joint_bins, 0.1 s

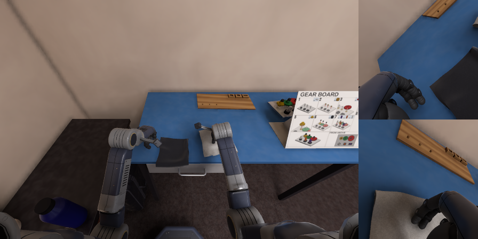R joints -5 22 -2 86 -17 -74 29, 568 -193 858, 3 -1 -100, 93 -36 3, 30, tips 14 24 124, 23 70 126, 6 70 125, -10 40 66, -21 39 59. L joints -3 14 -3 109 4 -82 -5, 497 139 920, 7 -1 -100, -97 21 -7, 30, tips 15 -24 124, 23 -69 125, 6 -70 125, -10 -41 66, -21 -39 59. Torso joints 615. Base. Head 0 46. Camera 113 1 1478, 70 0 -72, 0 -100 0

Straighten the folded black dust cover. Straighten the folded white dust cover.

131 126 128 131 137 130 114 89 128 128 128 128 128 128 128 128 128 128 128 128 128 128 128 128 128 128 128 128 128 128 81 128 128 128 128 128 128 128 128 128 128 128 128 128 128 128 128 128 128 128 128 128
